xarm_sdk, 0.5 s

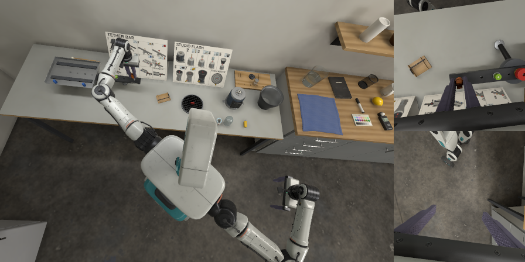R 329 -431 255, 0 0 -100, 90 43 0, 128. L 323 705 192, 0 0 -100, -65 76 0, 20. Base. Camera -48 -30 1218, 34 14 -93, 66 -75 12
right.set_servo_cartesian([328.9, -430.7, 254.6, 179.9, 0.0, 115.4])
right.set_gripper_position(850)
left.set_servo_cartesian([322.6, 704.9, 191.8, -179.9, -0.2, -139.8])
left.set_gripper_position(136)
base.move(0.0, 0.0, 0.0)

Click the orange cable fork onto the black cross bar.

right.set_servo_cartesian([328.8, -430.5, 254.7, 179.9, 0.0, 115.4])
left.set_servo_cartesian([287.9, 773.4, 160.5, -179.9, -0.2, -141.1])
left.set_gripper_position(3)
